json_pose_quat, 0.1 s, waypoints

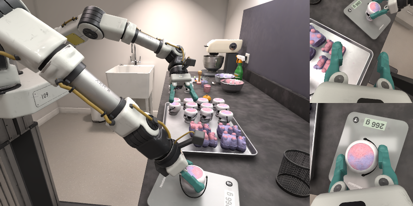R 627 -251 72, 64 17 -75, 26 -96 0, 63. L 609 -18 195, 18 -68 -71, -97 -26 0, 72. Camera 571 -617 412, -10 93 -37, 99 10 -1
{"right": {"position": [0.627, -0.251, 0.072], "rotation": [0.048, -0.927, -0.124, -0.350], "gripper": 0.063}, "left": {"position": [0.609, -0.018, 0.195], "rotation": [0.234, 0.734, -0.561, 0.303], "gripper": 0.072}}

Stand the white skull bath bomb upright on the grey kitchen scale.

{"right": {"position": [0.628, -0.250, 0.072], "rotation": [0.046, -0.927, -0.125, -0.350], "gripper": 0.072}, "left": {"position": [0.609, -0.018, 0.196], "rotation": [0.236, 0.735, -0.558, 0.304]}}
